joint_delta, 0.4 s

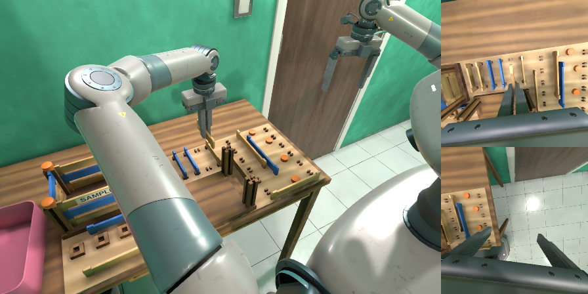R joints 106 72 -81 102 -79 112 -126, 506 -499 264, 0 0 -100, -37 -93 0, 128. L joints 109 9 -108 81 111 -79 62, 645 -16 161, 1 0 -100, -8 -100 0, 6. Torso joints 628. Camera 61 303 713, 62 -40 -68, -54 -84 1

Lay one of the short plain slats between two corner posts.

R500500500500500499500500 L566519524680529519648494
